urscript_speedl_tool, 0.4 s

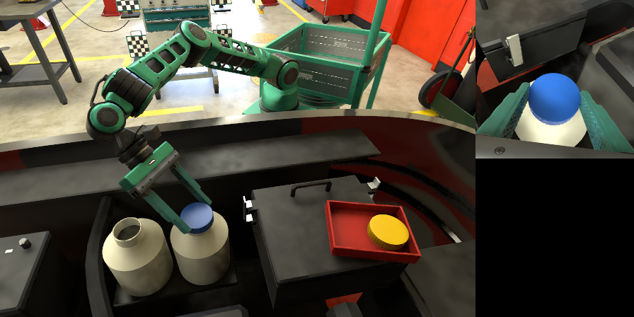R -106 511 392, 63 70 -33, -47 1 -88, 73. Camera 1469, -1 66 75, 100 2 0

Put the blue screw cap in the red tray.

speedl(in_tool([0.030, -0.003, -0.027, 0.00, 0.00, 0.00]), a=5)
rq_move(139)
